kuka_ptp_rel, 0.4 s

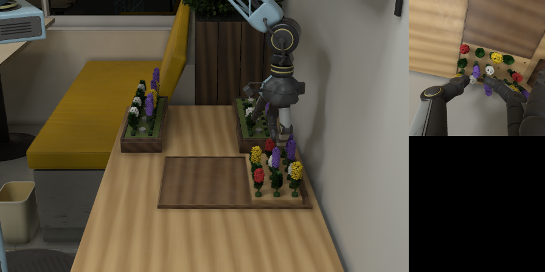R joints 46 67 1 67 -2 47 -115, 647 -594 179, -1 1 -100, 33 95 0, 30, tips 0 -28 176, 30 125 157, 0 26 178, -30 125 157. Torso joints 749. Base. Camera -223 -1707 780, 46 80 -39, 87 -50 0

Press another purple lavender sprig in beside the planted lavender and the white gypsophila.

PTP_REL {A1 0.17, A2 2.34, A3 0.09, A4 -1.51, A5 -0.18, A6 -0.85, A7 -0.04}
GRIP(30.1)
